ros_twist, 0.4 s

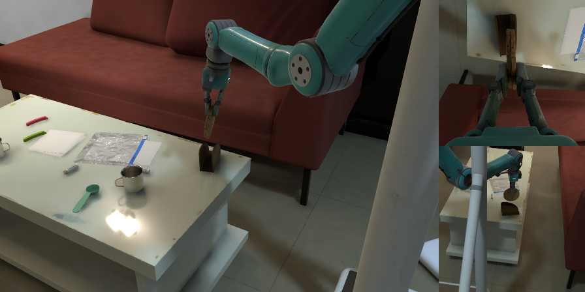R 873 -331 189, 14 3 -99, 95 28 14, 11. Camera 301 631 758, 42 -74 -53, -87 -49 -1

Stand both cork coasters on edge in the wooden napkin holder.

twist: {linear: {x: -0.008, y: -0.021, z: 0.000}, angular: {x: 0.03, y: 0.04, z: 0.03}}
gripper: {position: 0.000}
